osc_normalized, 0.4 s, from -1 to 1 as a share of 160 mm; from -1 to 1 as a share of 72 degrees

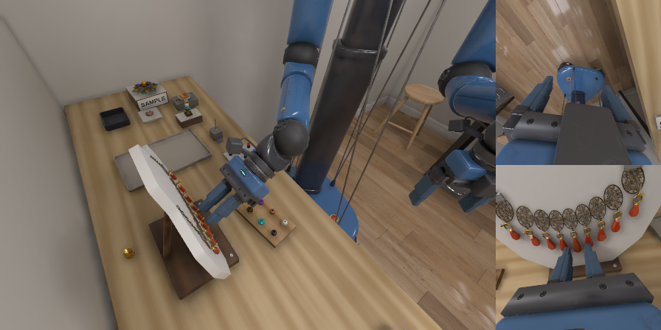R 538 -382 93, 57 -64 -51, -75 -66 -1, 25. L 451 96 121, 0 0 -100, 0 -100 0, 94. Base. Camera 773 -291 509, -67 -6 -74, -13 99 4

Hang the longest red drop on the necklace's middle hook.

[-0.085, -0.028, -0.062, 0.000, 0.000, 0.000, 0.46, 0.000, 0.000, 0.000, 0.000, 0.000, 0.000, -1.00, 0.000, 0.000, 0.000]
